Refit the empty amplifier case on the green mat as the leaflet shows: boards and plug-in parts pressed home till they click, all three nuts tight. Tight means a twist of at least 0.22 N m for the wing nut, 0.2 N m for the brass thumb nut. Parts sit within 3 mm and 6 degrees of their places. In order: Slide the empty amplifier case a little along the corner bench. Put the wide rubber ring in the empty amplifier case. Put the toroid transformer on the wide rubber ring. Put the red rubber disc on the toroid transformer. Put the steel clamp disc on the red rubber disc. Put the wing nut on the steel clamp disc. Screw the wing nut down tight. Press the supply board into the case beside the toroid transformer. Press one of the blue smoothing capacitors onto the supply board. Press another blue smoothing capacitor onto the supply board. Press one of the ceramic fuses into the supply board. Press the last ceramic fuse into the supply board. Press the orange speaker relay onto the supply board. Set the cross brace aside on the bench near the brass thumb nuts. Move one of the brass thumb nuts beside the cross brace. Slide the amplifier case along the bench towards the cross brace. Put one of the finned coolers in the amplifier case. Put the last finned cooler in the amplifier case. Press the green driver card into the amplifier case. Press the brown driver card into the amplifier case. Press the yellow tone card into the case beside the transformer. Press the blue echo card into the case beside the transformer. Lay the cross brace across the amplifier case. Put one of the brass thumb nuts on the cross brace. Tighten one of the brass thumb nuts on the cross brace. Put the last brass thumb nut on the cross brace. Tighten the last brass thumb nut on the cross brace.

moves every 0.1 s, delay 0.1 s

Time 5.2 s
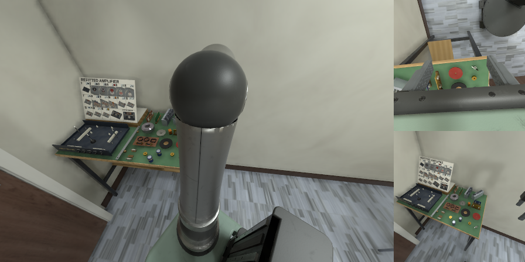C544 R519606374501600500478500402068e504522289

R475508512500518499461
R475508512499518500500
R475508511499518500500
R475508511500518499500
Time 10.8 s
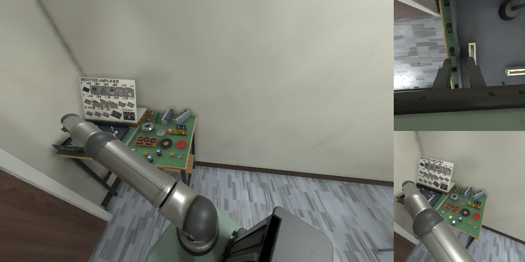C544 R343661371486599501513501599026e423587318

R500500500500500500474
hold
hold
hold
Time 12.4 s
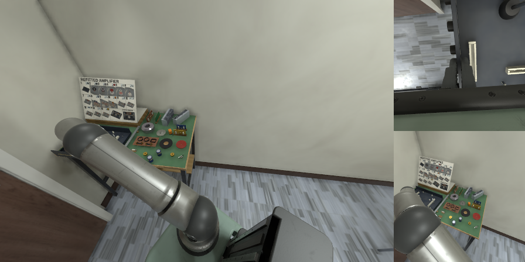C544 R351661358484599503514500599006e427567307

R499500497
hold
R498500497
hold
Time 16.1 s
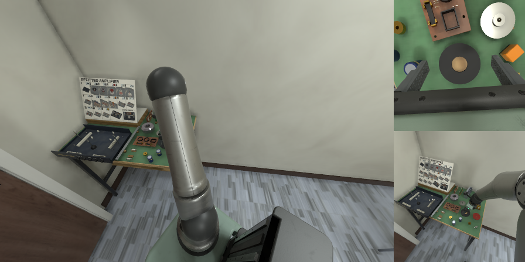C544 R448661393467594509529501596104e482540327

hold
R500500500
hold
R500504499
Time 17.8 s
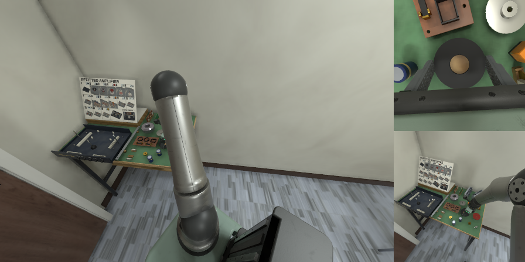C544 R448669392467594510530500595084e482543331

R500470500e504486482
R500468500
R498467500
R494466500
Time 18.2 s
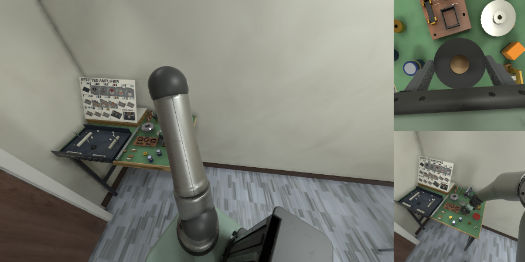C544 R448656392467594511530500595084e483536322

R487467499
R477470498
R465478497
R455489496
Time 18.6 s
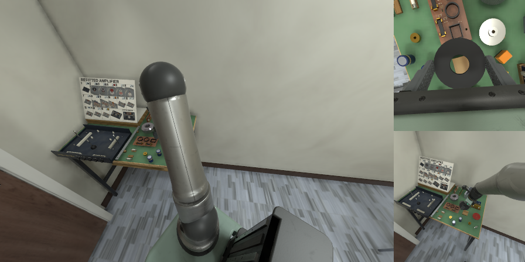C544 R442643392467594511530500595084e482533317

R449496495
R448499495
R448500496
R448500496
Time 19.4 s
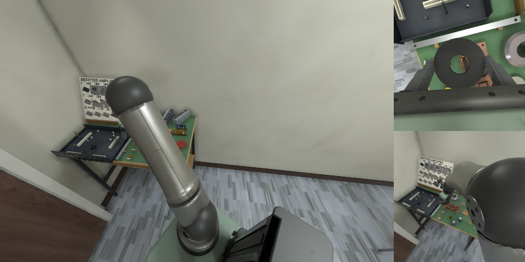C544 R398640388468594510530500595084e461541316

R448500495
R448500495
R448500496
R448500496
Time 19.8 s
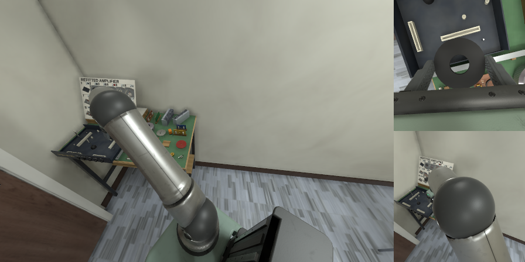C544 R375640386468594510531500595084e448550317

R448500496
R448500495
R450500496
R453501496
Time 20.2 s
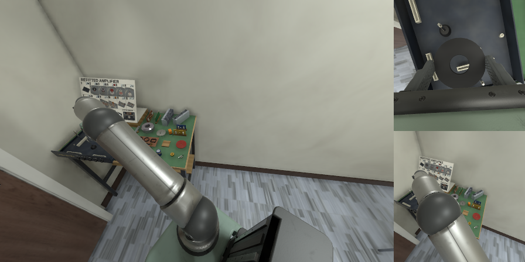C544 R352640385468594510531500595084e435565318

R459504497
R471514497
R484518499
R493511500
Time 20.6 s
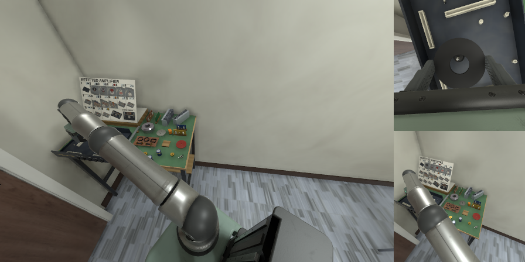C544 R335643383468594511531500595084e425585322

R498503500500500501500
hold
hold
R502509500
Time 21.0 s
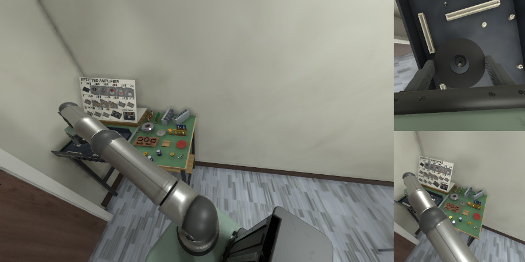C544 R333646383467594511531500595084e424589322

R504518499500500499500
R502526499
R501531500
R500534500
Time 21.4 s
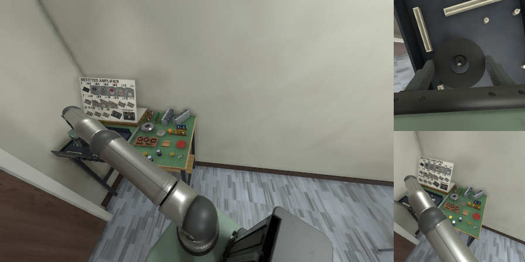C544 R334653383468594511531500595084e424589322

R500530500
R500522500
R500513501
R500506500
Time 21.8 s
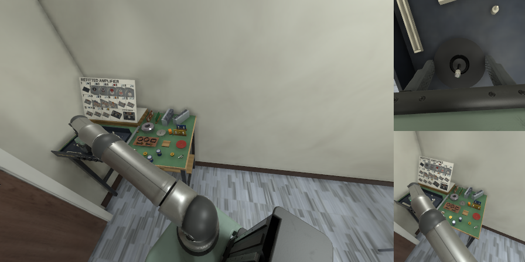C544 R334666383468594511531500595084e423593322

hold
R500501500
hold
R500501500500500500514
hold
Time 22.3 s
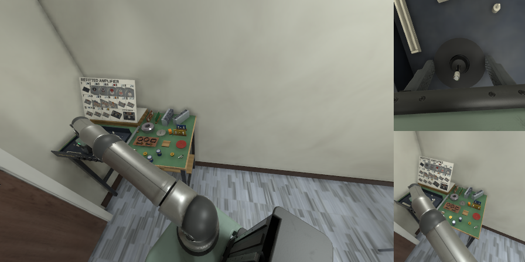C544 R334668383468594510531500595084e423594322

hold
hold
R500497500
R500483500
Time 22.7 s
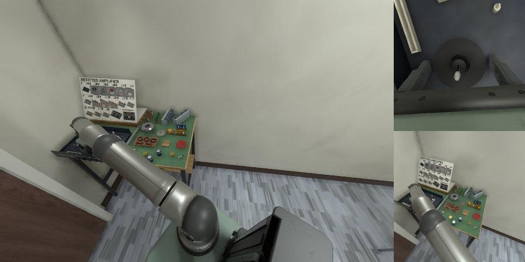C544 R334668383468594511531500595098e423594322

R500467500
R500458500
R500457501
R503457502
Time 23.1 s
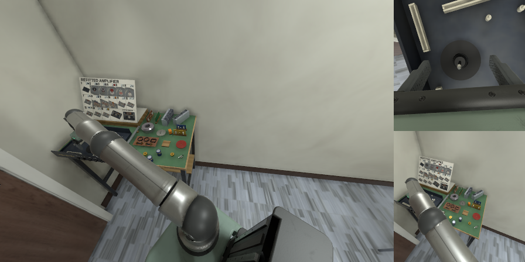C544 R334651383468594511531500595098e424588322

R508461505
R523475514
R538492523
R546499527
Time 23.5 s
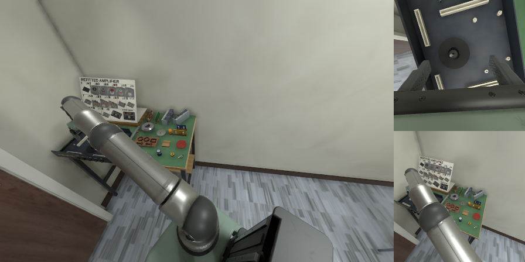C544 R341640387468594511531500595098e428581322

R546500527
R546500528
R546500528
R546500527
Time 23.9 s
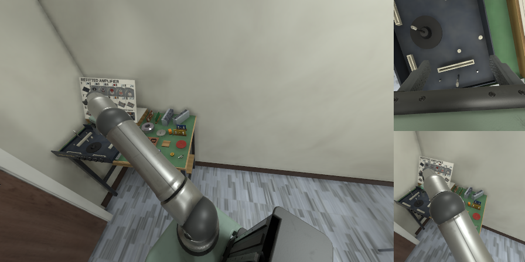C544 R364640401468594511531500595098e440566327

R546500528e526487516
R545500528500499500500e526490516
R546500528
R545499527
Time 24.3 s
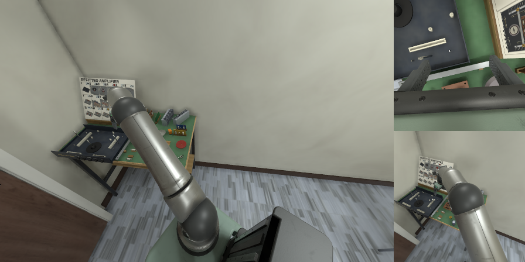C544 R382640411467594510530500595098e449562332

R545501527
R544505527500500500500
R540511524
R532521519
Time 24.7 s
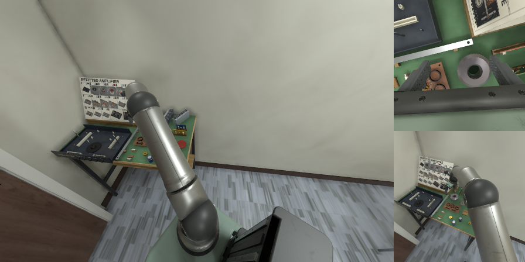C544 R402641423467594510530500595098e458561338

R522531513
R511534507
R504530503
R501518500
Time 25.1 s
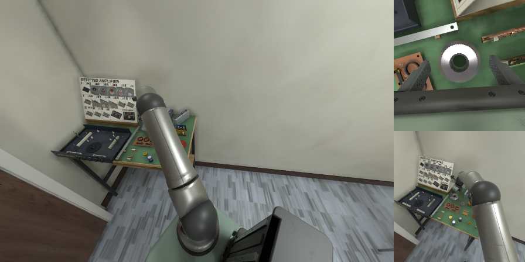C544 R410656428467594510530500595098e462567345

hold
hold
hold
R500500501500500500510
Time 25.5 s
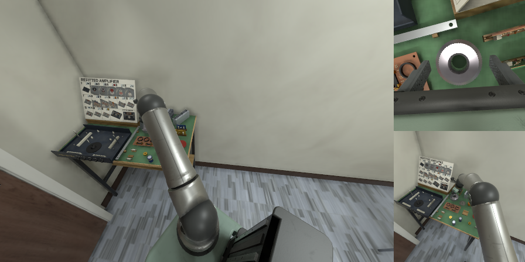C544 R410657428467594510530500595098e462567345

hold
hold
hold
R500502499
R500512498
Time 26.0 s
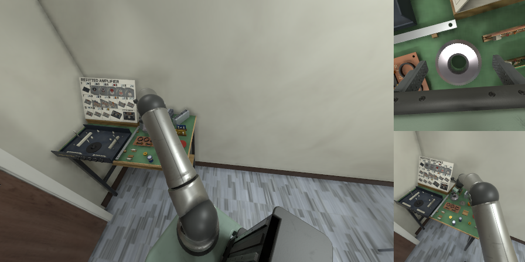C544 R410657428467594510530500595108e462567345

R499522498
R499525499
R500522500
R501513500
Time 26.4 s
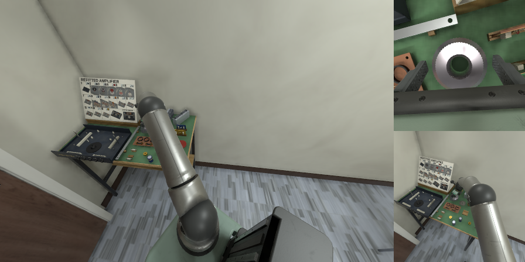C544 R410667428467594510530500595108e461571347

R500504500
hold
hold
R500500500500500500460
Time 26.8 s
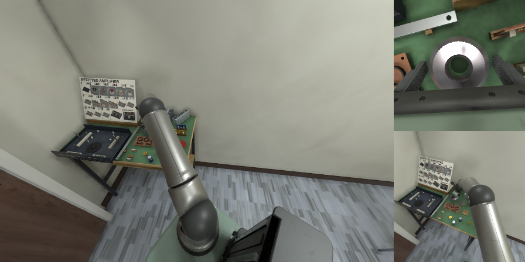C544 R410668427467594510530500595108e461572347

R500500500500500500460
R500500500500500500460
R500500500500500500490
R500498500500500500490
R500487500500500500490
R500473500
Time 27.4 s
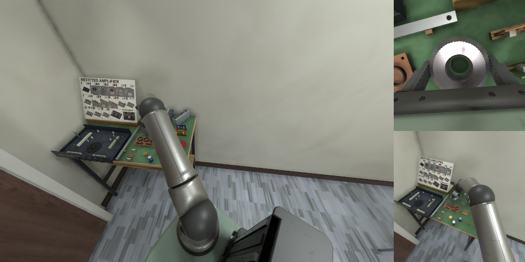C544 R410668427467594510530500595091e461571347

R500461501
R501457501
R499459499
R496460497
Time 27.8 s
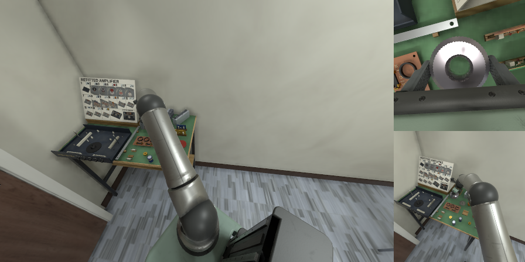C544 R410654427468594510530500595091e462565343

R490463494
R482466489
R471473482
R462483477
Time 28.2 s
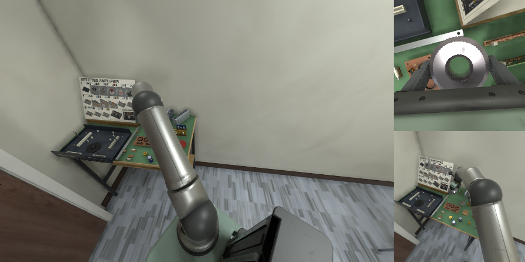C544 R406641425468594510530500595091e461561339

R457491475
R457495474
R457496473
R456495473
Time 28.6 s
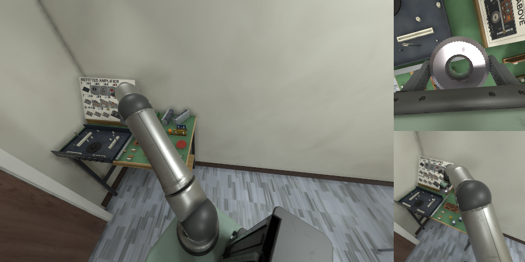C544 R387638414468594510530500595091e452561333

R456496473
R456496473
R456496473
R456496473500501501500
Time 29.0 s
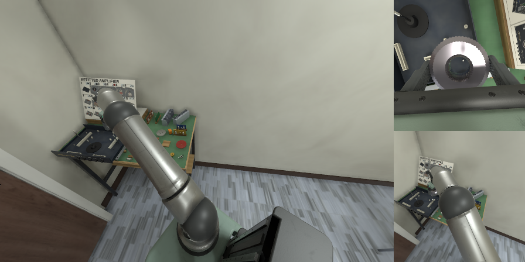C544 R368637403468594510530500595091e443565327

R456496473
R456496473
R457496473
R460499475
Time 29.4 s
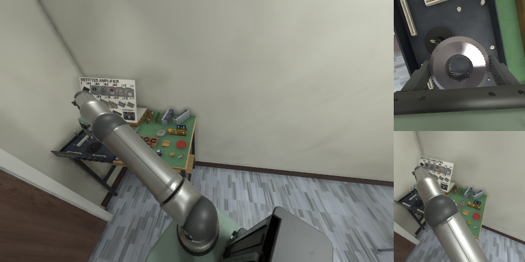C544 R345638389467594510531501595091e430577323

R471507482
R484515490
R495510497
hold
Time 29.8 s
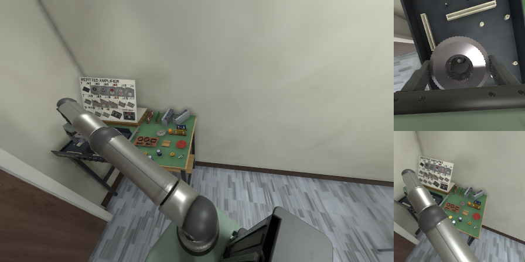C544 R334642383468594510531500595091e426586322

hold
hold
R500496500
hold
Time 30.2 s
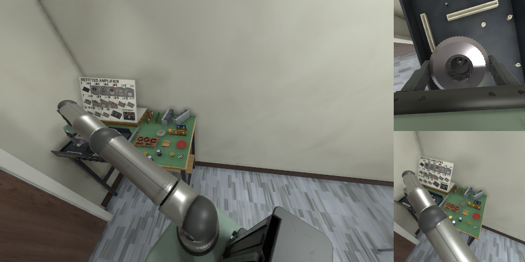C544 R334643383467594510531500595091e425586322

R501501500
R502509500
R501518500500500500500
R501525499
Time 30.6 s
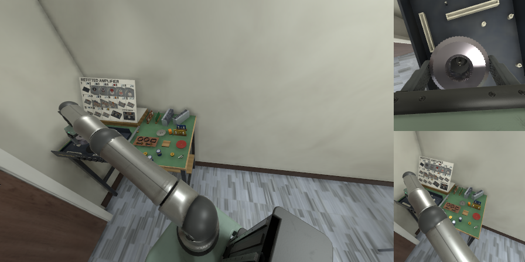C544 R334648383467594510531500595091e425587322

R501527500
R501525500
R501520500
R501511499
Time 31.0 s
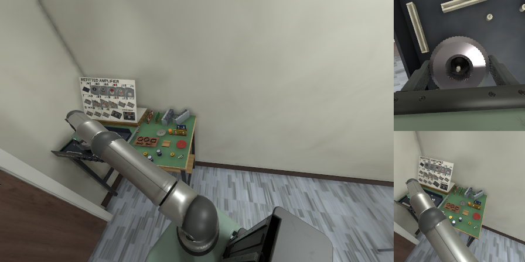C544 R334661383468594510531501595091e424591322

R501504499
hold
hold
R500501500500500500514
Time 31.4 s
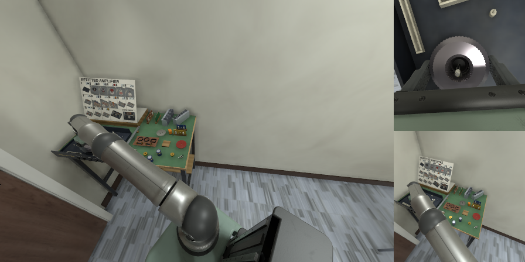C544 R334664383467594511531500595091e423592322

R500501500500500499511
hold
hold
R501493500
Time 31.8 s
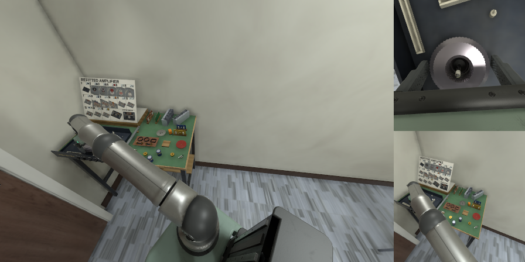C544 R334664383468594511531500595102e423593322

R501477500
R506467500
R517469501
R530479502
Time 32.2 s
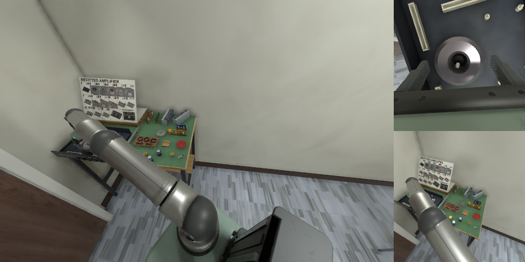C544 R336653383468594511531500595102e424588322

R543490503
R550498503e529452497
R552500503
R552500503
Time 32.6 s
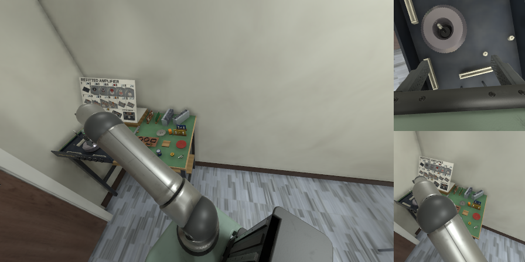C544 R355650384468594511531500595102e434567319

R551500502
R552500503
R552500503
R551500504
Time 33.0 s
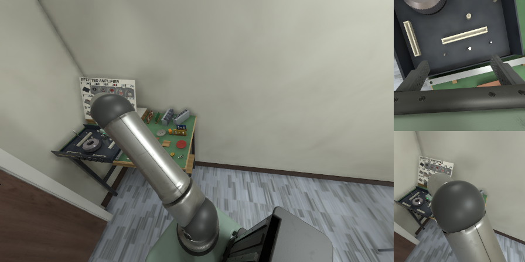C544 R378649385468594511531500595102e447552318

R551500504500499500500
R552500503
R552500503
R551500503
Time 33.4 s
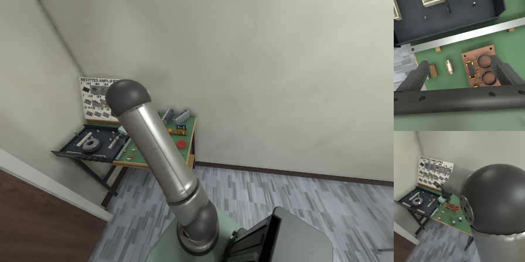C544 R403649387467594511530500595102e463542319

R551500504
R551500503
R552500503
R551500504
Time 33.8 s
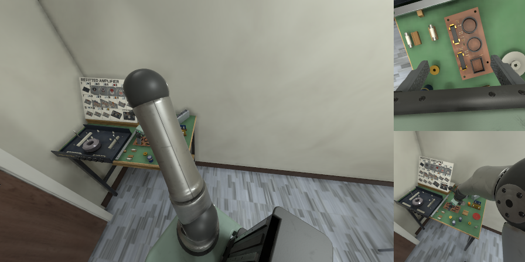C544 R423650388467594511530500595102e472538319

R551500504
R551500503
R552500503
R552500504
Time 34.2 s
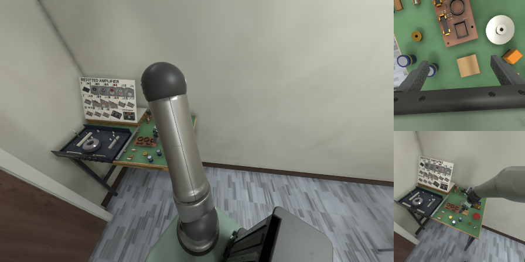C544 R449649389467594511530500595102e485533318

R551501503e524497502
R547506503
R540515503
R528524502
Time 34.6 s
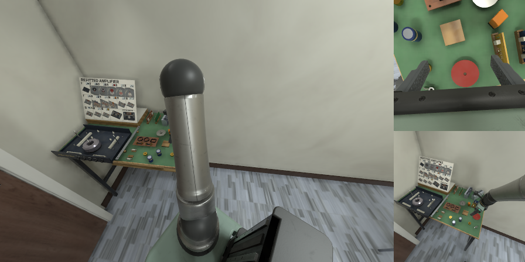C544 R470653391467594511530500595102e494534321

R516529501
R506524500
hold
R501502500
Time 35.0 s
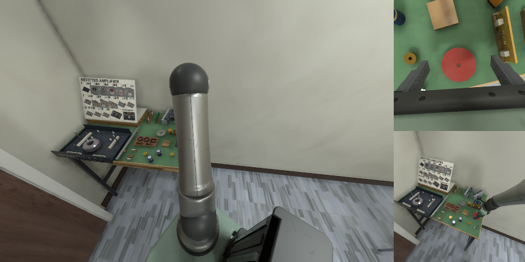C544 R474662391467594510530500595102e496537327

hold
hold
R500507499500500500486
R500515498
R500517498
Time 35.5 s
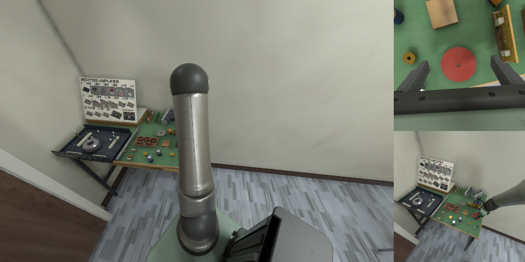C544 R474663391467594510530500595097e497538328

R499514499
R500508500
R500503500
hold
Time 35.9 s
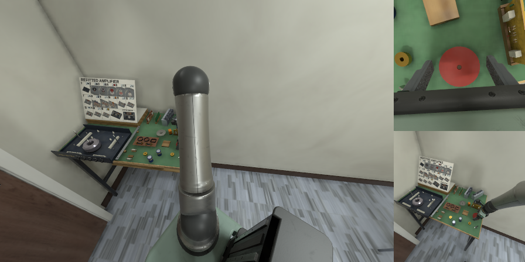C544 R474669390467594510530500595088e497540331

hold
R500500500500499500460
R500500500500499500460
R500500500500500500460
